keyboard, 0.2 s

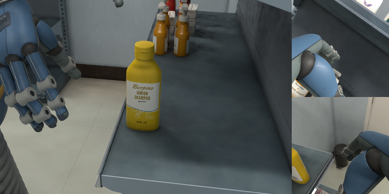R -169 368 654, 53 85 -1, -1 0 -100, 154, tips 26 -18 196, 37 167 198, 7 168 200, -22 168 194. L -6 254 1118, 59 25 -77, -80 25 -54, 154, tips 26 17 196, 37 -167 199, 7 -168 200, -22 -169 194. Camera 1409, 1 50 86, 100 -3 0

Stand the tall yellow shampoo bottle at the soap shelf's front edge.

esc
